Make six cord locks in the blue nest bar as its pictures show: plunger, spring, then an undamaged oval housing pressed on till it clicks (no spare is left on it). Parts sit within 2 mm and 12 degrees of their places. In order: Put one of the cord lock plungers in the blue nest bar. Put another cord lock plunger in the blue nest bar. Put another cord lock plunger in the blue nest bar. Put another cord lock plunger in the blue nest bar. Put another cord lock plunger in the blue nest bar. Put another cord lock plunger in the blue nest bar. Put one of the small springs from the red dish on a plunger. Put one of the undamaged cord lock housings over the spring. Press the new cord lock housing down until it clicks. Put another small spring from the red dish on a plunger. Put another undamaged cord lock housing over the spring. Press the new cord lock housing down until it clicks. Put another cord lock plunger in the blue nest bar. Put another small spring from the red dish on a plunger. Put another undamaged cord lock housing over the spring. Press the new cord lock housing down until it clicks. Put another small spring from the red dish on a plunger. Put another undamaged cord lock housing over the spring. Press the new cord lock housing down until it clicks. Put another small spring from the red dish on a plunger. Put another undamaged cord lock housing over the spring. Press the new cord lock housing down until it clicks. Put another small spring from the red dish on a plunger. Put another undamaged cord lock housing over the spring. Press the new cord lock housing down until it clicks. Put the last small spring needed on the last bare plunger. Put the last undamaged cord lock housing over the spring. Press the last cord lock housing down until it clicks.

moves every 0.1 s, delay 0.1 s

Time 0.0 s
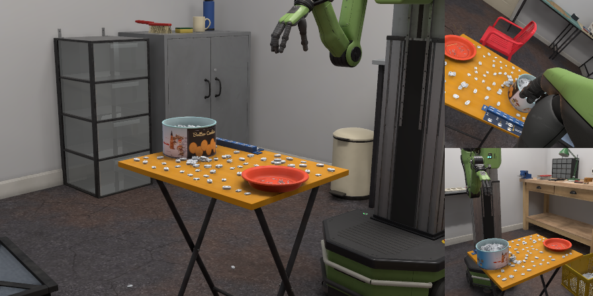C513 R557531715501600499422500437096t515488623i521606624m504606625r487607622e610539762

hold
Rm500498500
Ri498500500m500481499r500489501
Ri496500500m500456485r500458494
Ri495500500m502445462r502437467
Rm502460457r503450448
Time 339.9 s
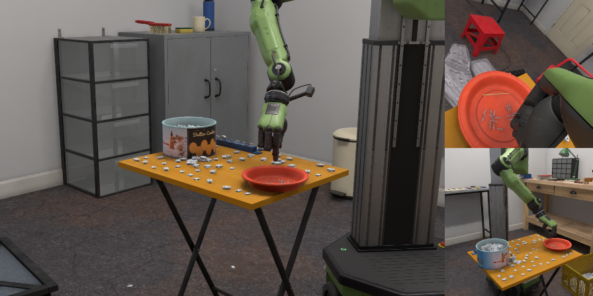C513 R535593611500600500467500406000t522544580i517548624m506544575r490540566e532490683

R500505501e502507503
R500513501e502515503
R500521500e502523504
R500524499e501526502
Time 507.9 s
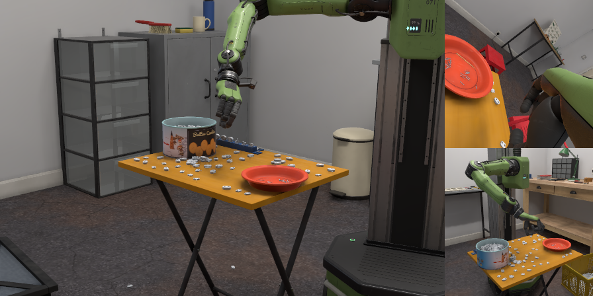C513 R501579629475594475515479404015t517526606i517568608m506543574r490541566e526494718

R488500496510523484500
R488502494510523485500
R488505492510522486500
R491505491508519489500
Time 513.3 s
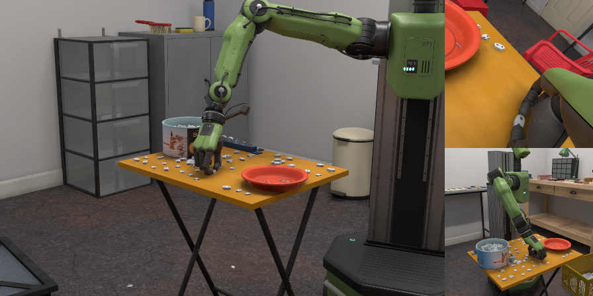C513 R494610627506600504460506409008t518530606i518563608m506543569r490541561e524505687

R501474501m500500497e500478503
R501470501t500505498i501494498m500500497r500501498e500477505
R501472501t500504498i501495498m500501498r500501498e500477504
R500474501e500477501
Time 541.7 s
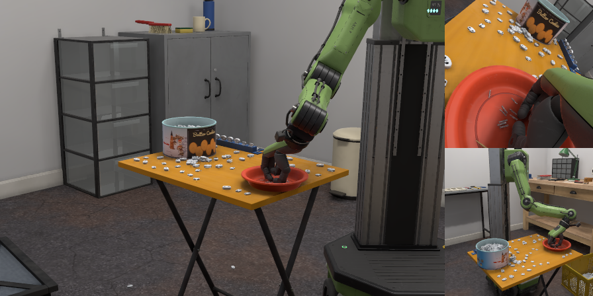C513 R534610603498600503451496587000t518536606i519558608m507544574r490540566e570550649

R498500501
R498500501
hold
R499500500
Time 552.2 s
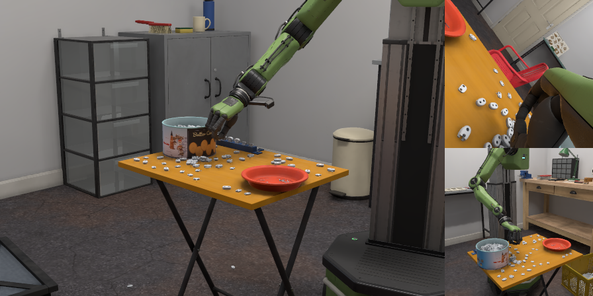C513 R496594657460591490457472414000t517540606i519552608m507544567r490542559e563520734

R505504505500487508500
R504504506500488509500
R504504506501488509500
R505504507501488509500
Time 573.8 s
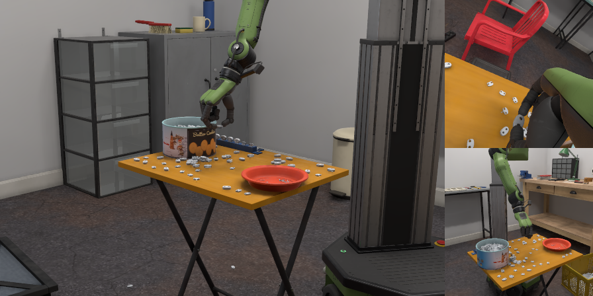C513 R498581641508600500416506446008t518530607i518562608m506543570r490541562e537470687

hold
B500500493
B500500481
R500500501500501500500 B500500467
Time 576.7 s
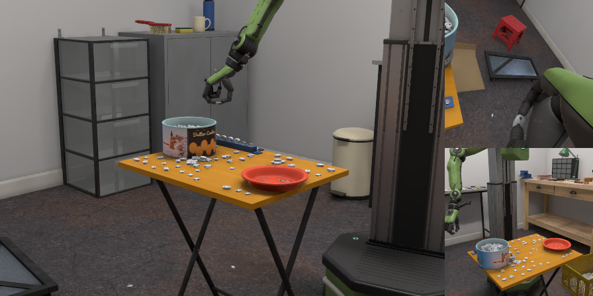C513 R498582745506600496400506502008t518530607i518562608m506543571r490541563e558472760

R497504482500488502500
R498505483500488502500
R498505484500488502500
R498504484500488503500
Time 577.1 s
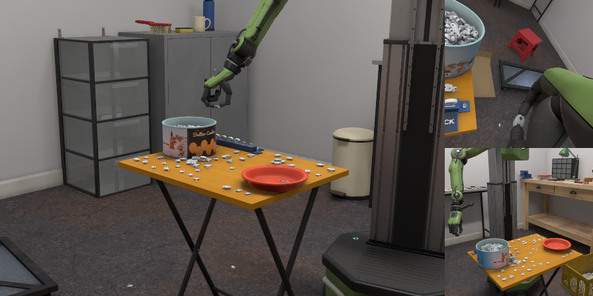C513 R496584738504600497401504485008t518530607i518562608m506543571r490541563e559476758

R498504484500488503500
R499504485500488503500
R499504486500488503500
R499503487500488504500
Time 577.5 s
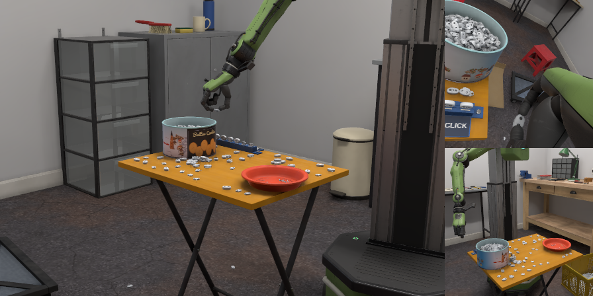C513 R495586731501600497405500468008t518530607i518562608m506543571r490541563e560481756

R499503486500487504500
R500504487500487504500
R500504488500488505500
R500503489500488505500
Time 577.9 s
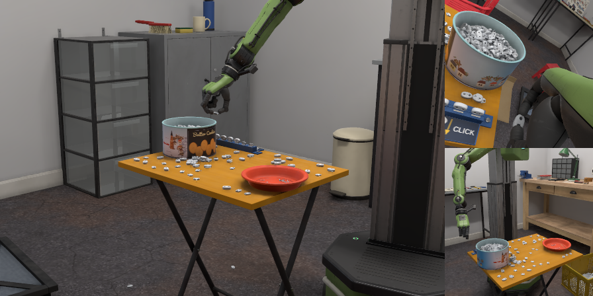C513 R495588725495600497413495450008t518530607i518562608m506543571r490541563e561485754

R501503489500488505500
R501502489500488505500
R502502490500488506500
R502502491500488506500
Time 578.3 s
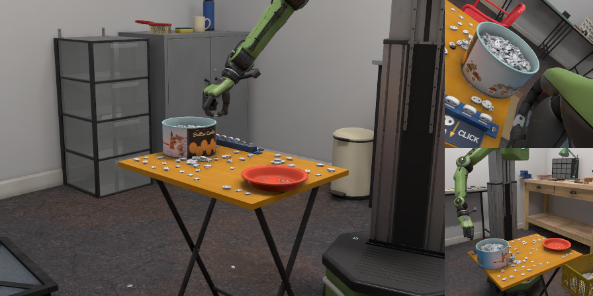C513 R495589721489599496424489436008t518530607i518562608m506543571r490541563e562488752

R503503491500488507500
R502502491500488507500
R503502491500488507500
R503501492500488508500
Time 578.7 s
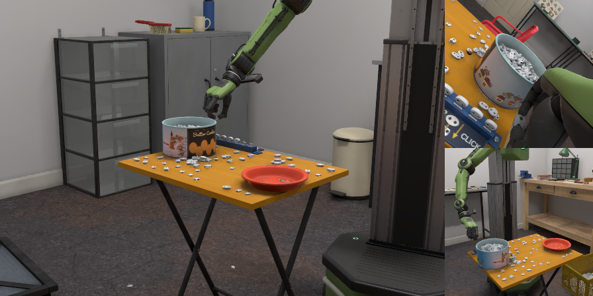C513 R495590717480598494438482423008t518530607i518562608m506543571r490541563e563492749

R503501491500488508500
R504501492500489508500
R505501492500489508500
R504500492500489509500
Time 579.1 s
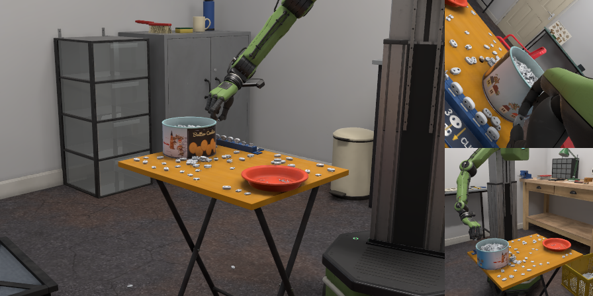C513 R496591713470595490455476414008t518530607i518562608m506543571r490541563e564495747

R505500492500489509500
R505500492499489509500
R505499492499489510500
R505499493500490510500
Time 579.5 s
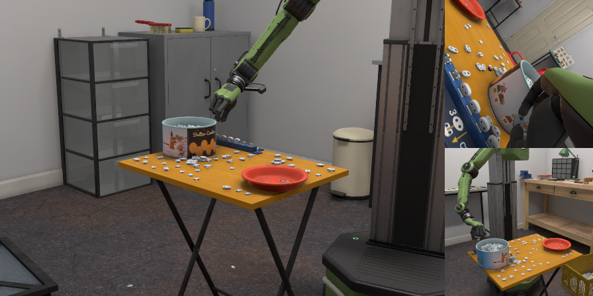C513 R498591709459590484473471408008t518530607i518562608m506543571r490541563e566497745

R506499492500490510500
R506499492499490511500
R506498492499490511500
R507498493499491511500
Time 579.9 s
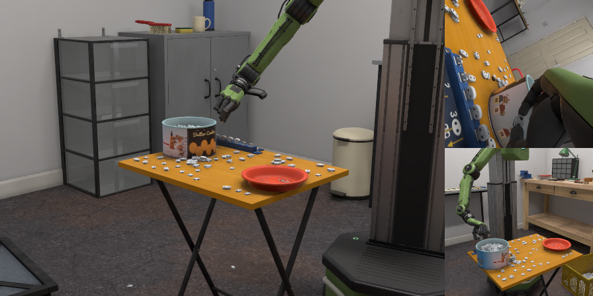C513 R499590706449582476492468406008t518530607i518562608m506543571r490541563e567500743

R507497493499491511500
R508497493499491512500
R507497493499492512500
R508496492499492512500
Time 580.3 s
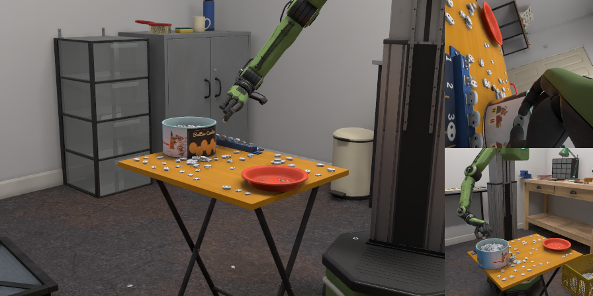C513 R502588702439572468510467406008t518530607i518562608m506543571r490541563e568502741

R508496493499492512500
R509496493499492512500
R508495493499493513500
R508494493499493513500
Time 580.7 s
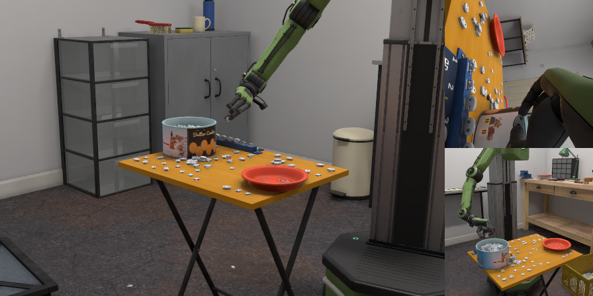C513 R505586699431560460527469409008t518530607i518562608m506543571r490541563e570504740

R509494493498493513500
R510494494498494513500
R510494494498494513500
R510493493499494514500
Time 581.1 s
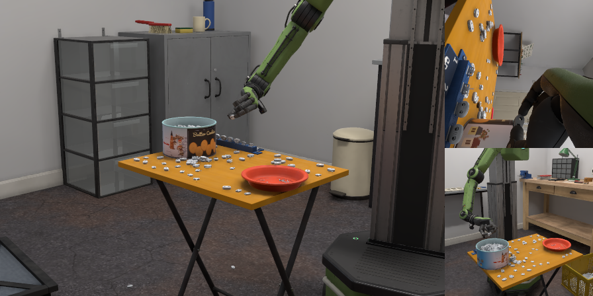C513 R508583696425545452541474412008t518530607i518562608m506543571r490541563e572506739

R510493493498494514500
R510492494498495514500
R510492494498495514500
R510492494498496514500
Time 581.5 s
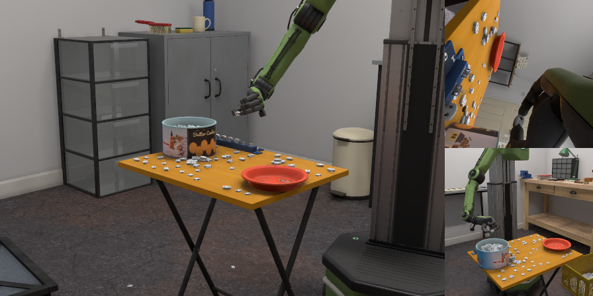C513 R512580693422528445552482417008t518530607i518562608m506543571r490541563e574507738

R509492495498496512500
R508493496498497510500
R506495497498498508500
R504496498499499506500
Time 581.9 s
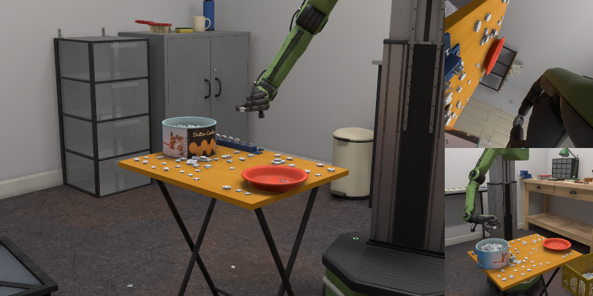C513 R516576690421512440559490420008t518530607i518562608m506543571r490541563e575508738

R502497499
R501499500500499501500
hold
hold
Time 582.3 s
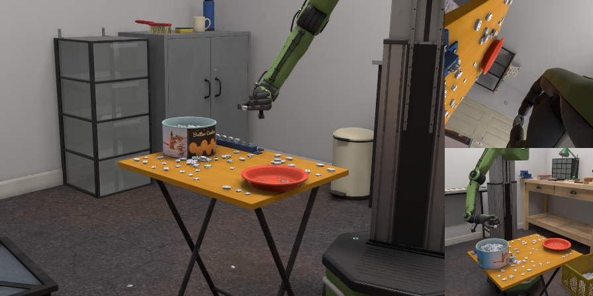C513 R517575690421507439561493421008t518530607i518562608m506543571r490541563e576508738

hold
R500504500e500505499
R500512500e500513499
R500521500e500520499
R500527500e501525497
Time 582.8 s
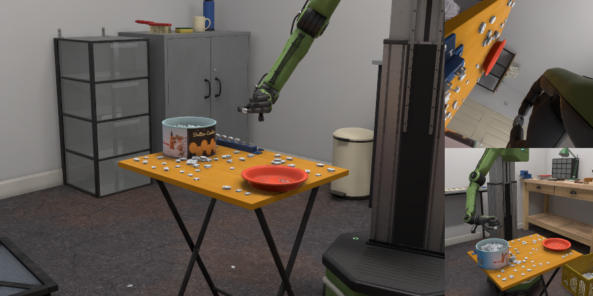C513 R517578690422507438561493421008t518530607i518562608m506543571r490541563e576511738

R500530500500500500500e501526495
R500528499e501525496
R499525499e500524498
R499523500e500522500
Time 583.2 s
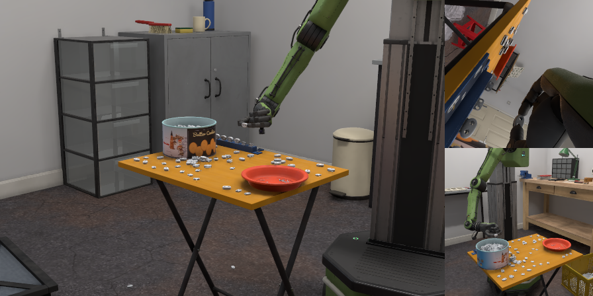C513 R517590690421508440560493420008t518530607i518562608m506543571r490541563e576521737

R499518500e499520503
R500510500e499512503
hold
hold
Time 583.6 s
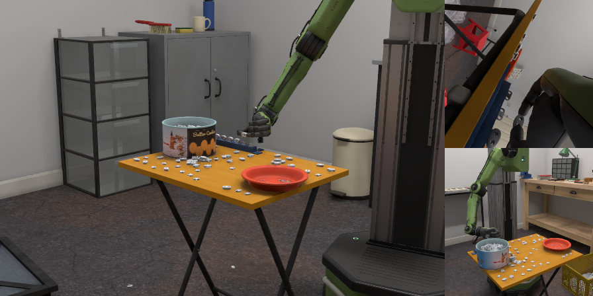C513 R517596690421507439561493421008t518530607i518562608m506543571r490541563e576529738

hold
hold
R500503500502501498500
R500506500503501496500
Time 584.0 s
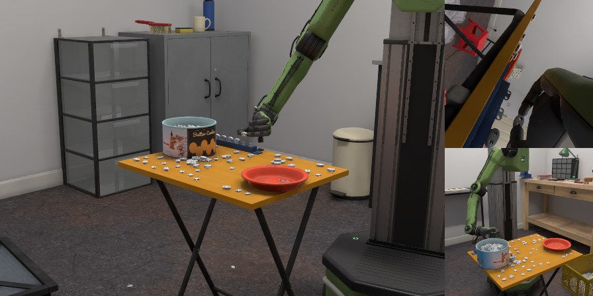C513 R517596690421508439561493421008t518530607i518562608m506543571r490541563e576529738

hold
R500501500501500499500
hold
hold
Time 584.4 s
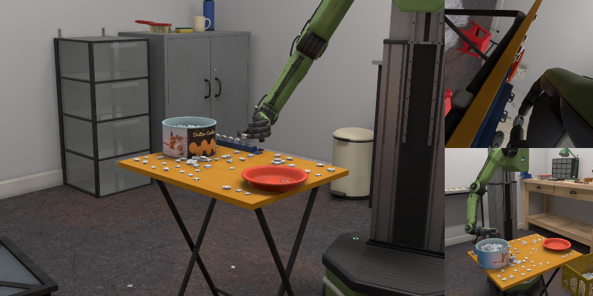C513 R517598690421512440560493420008t518530607i518562608m506543571r490541563e576529739

R500500500
R499501499
hold
R500500500500500500500
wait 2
R501501500
hold
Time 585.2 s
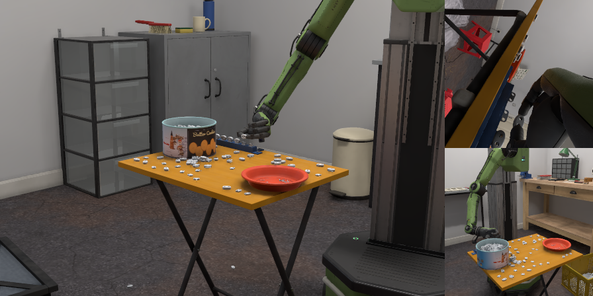C513 R517598690421512440560493420008t518530607i518562608m506543571r490541563e576529739

hold
R500500500500500500500
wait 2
R500502500
R500506500e500507499
R500510500e500510499
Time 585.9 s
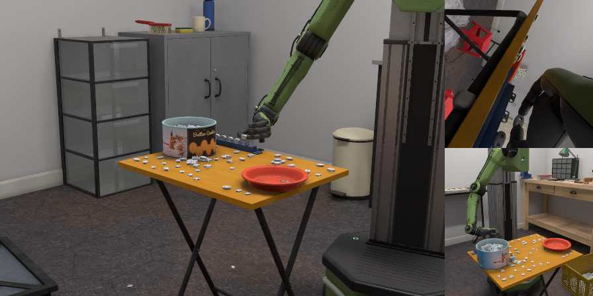C513 R517598690421512440560493420008t518530607i518562608m506543571r490541563e576529739

R500508500e500508499
hold
hold
hold
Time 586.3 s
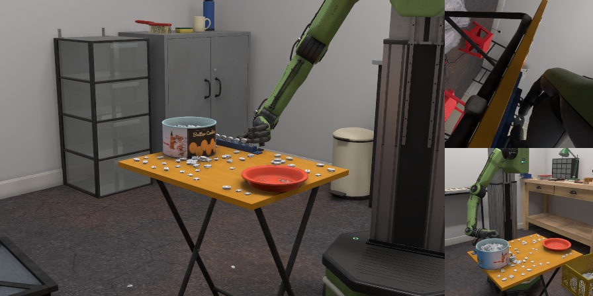C513 R517601690421512440560493420008t518530607i518562608m506543571r490541563e576532739

hold
hold
hold
Ri500498499
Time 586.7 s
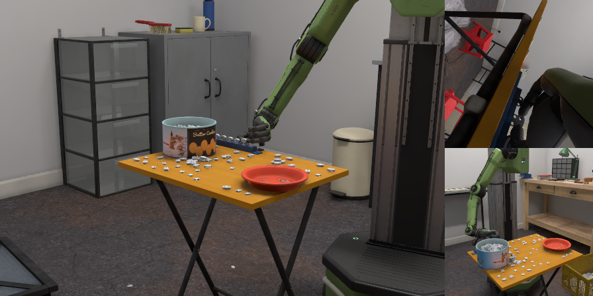C513 R517601690421512440560493420008t518530607i518562608m506543571r490541563e576532739

Rt499500500i500499500
Rt500499500i500501500
Rt500497500i500503500
hold
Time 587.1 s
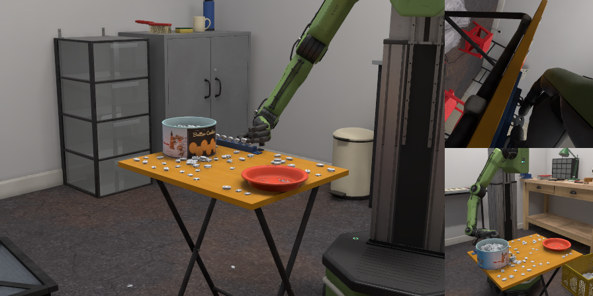C513 R517601690421512440560493420008t517530607i518562608m506543571r490541563e576532739

Rt500499500
R500499500i500501500m500500501r500500501
R501496501500499500500m500500502r500500502
R501493501501497501500m500500502
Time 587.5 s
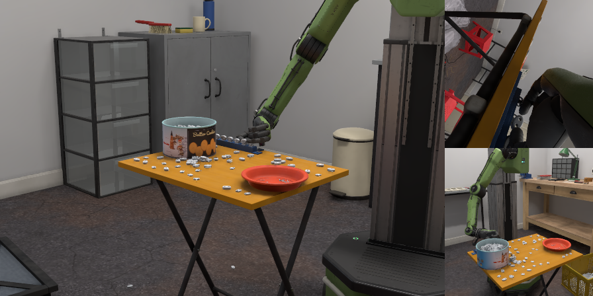C513 R517601690421512440560493420012t518528607i518565608m506543572r490541564e576532739

R502490500503495503500
R503491499504495504500m500500501r500499501
R502495499503497502500
hold
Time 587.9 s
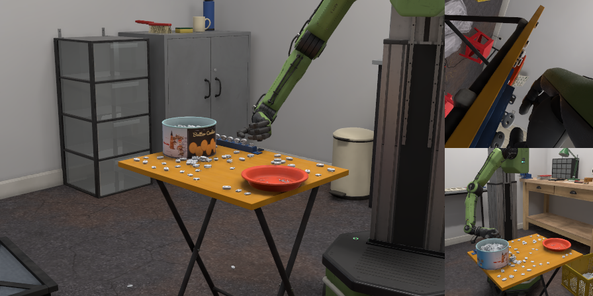C513 R518598690424512436564498423012t518528607i518565608m506543574r490541566e576528744

hold
hold
hold
R500500499
R500499493
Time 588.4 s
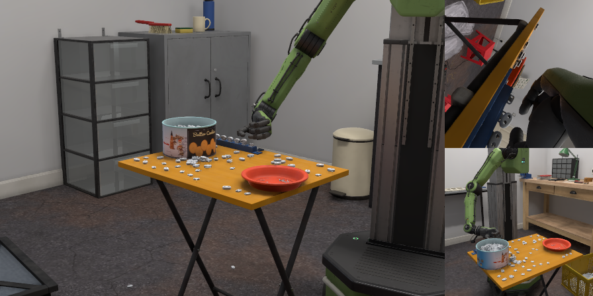C513 R518597690424512436565499424012t518528607i518565608m506543574r490540566e576528745

R500498487
R501499488
R502501494500501500500
R502501498
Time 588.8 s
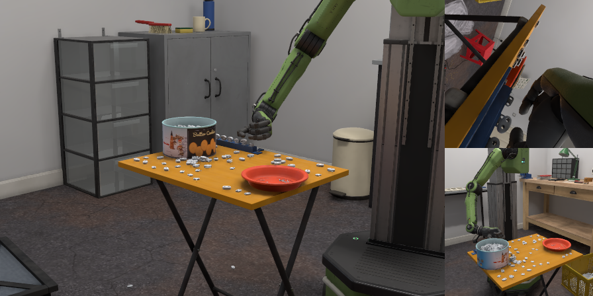C513 R518597686424512436565499424012t518528607i518565608m506543574r490540566e576528745

hold
hold
R500501500
R500502500
R500502499501501501500
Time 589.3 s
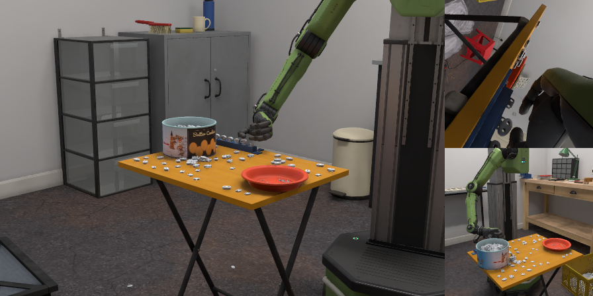C513 R518598685424512436564499423012t518528607i518565608m506543574r490540566e576528745

R500502499
R501502499500501500500
R501502499t500501500
hold
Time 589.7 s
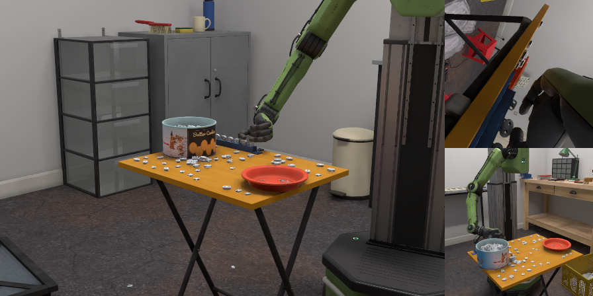C513 R519599685423512437563500422012t517528607i518565608m506543574r490540566e577529744

hold
Rt500500499
hold
hold
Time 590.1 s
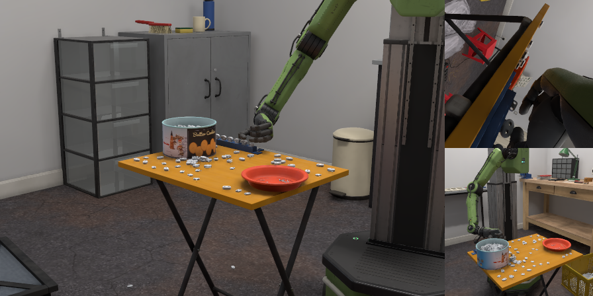C513 R519599685423512438563500422011t517528606i518565608m506543574r490540566e577529744

hold
Rt501501500
hold
R500501500500501500500
R500503500
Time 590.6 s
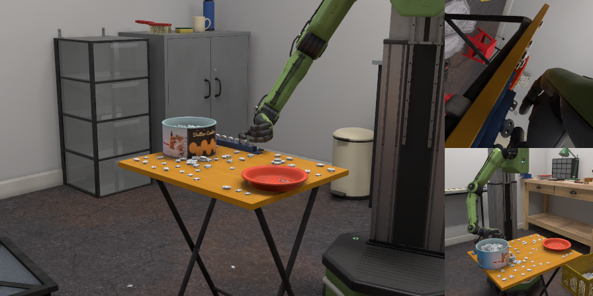C513 R519599685423512437563500422011t517529606i518565608m506543574r490540566e577529744

R500504500500501499500
R500504500500502499500
R500505501t502500501
R500505501
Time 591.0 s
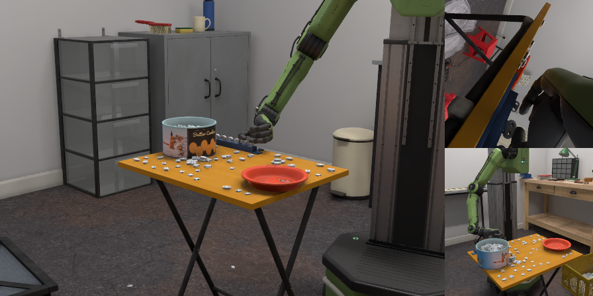C513 R518600685422513439562499421011t515529606i518565608m506543574r490540566e577530743

R500503500500501500500t504500501
hold
Rt506500501
Rt507500500
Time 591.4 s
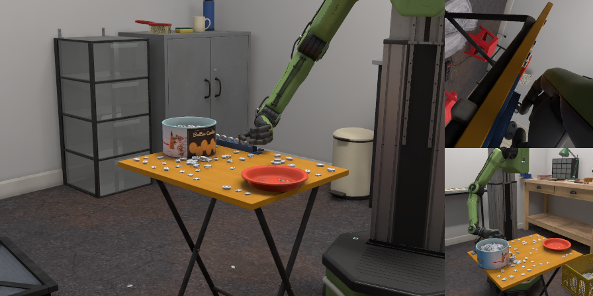C513 R518600685421512439561500421011t514529606i518565608m506543574r490540566e578530742

hold
Rt508500500
hold
R500500501t509500500
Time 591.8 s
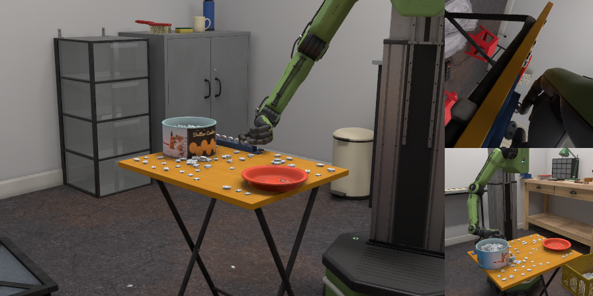C513 R518600685421512439561500421011t515529606i518565608m506543574r490540566e577530743

R500495501e501493499
R500486501e501485499
R501477501e500478500
R501471500t501500500e499475503
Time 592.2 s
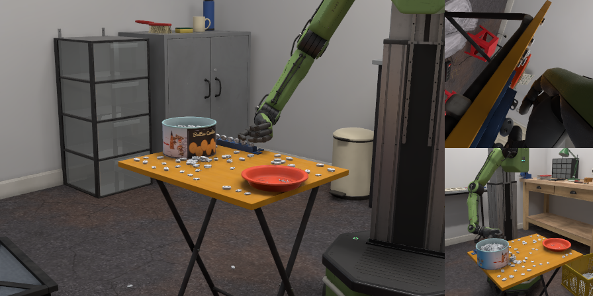C513 R518598685421513440561500421011t522529606i518565608m506543574r490540566e578527743

R501471500t496500500e499474503
R501474500t495500500e499476502
R501478500t495500500e501478499
R501483500e502482496
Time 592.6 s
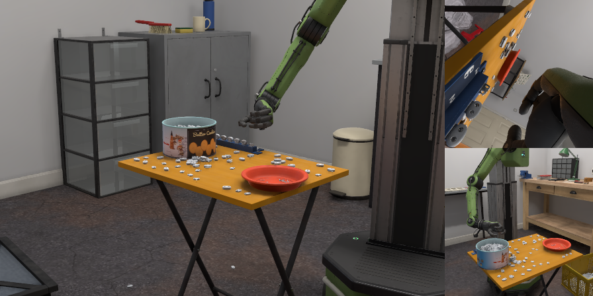C513 R518586685422513439562499421011t520529606i518565608m506543574r490540566e577516743

hold
hold
hold
hold
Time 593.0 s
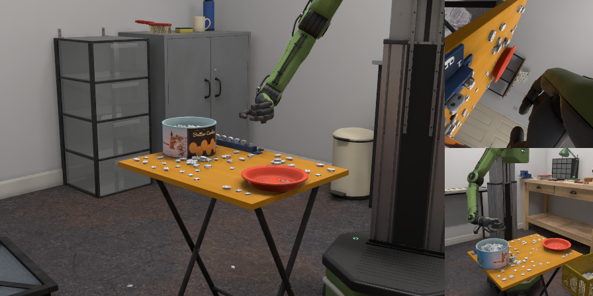C513 R519582685421513440561499420011t517529606i518565608m506543574r490540566e578512742

hold
hold
B500500508
B500500521
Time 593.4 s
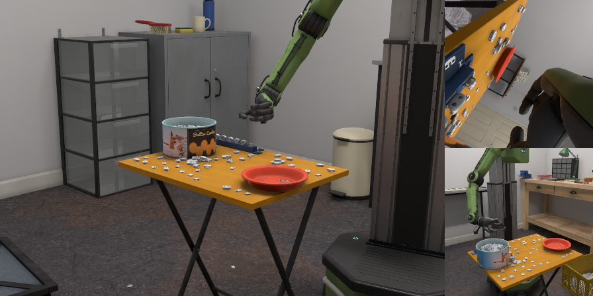C513 R519582685421513440561499421011t517529606i518565608m506543574r490540566e578512742

B500500537
R500499498 B500500551
B500500562
B500500569
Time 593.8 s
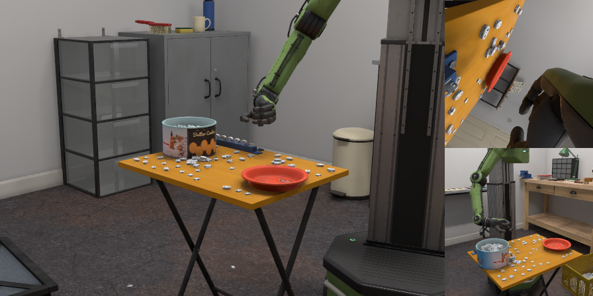C513 R521582669429513431570499428011t517529606i518565608m506543574r490540566e573512735

B500500572
B500500573
B500500570
B500500563
